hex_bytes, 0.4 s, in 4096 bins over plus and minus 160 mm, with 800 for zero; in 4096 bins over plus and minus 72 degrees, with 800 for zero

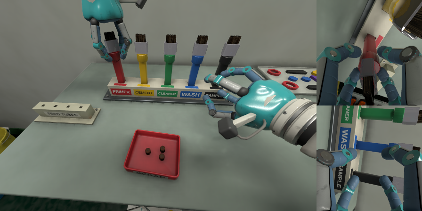R 136 164 218, -38 26 89, 56 -70 44, 50, tips 0 -32 123, 32 0 123, 0 31 123, -31 0 124. L -119 128 322, -1 100 0, 94 1 -35, 36, tips 0 25 123, 24 0 123, 0 -24 123, -25 0 123. Base. Head 12 46. Camera 271, 0 72 69, 100 0 0

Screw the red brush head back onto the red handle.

8008008008008008009B18008008008008008008008008008008008007FC8048057FC7FE2B2B75800800800800800800800800800800800800800800800800800
